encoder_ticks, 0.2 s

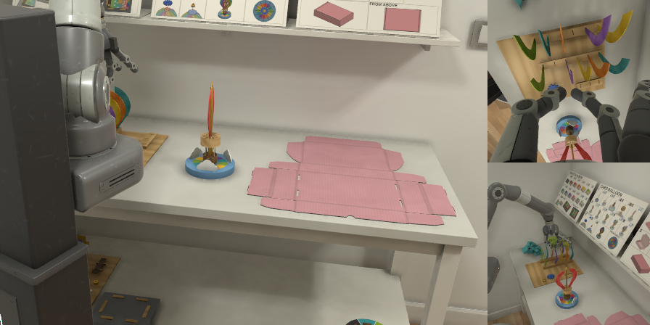R joints -36 26 7 101 -23 56 25, 499 364 222, 11 2 -99, 98 13 12, 7, tips 0 -17 176, 30 122 159, 0 14 178, -30 125 157. Torso joints 780. Base. Camera -609 -752 666, 80 45 -41, 51 -86 5
1638,2340,2123,3195,1782,2689,2329,7,0,-17,176,30,122,159,0,14,178,-30,125,157,780,0,0,2048

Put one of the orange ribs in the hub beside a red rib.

1639,2394,2155,3152,1787,2675,2259,7,0,-16,175,30,126,156,0,14,178,-30,125,156,780,0,0,2048
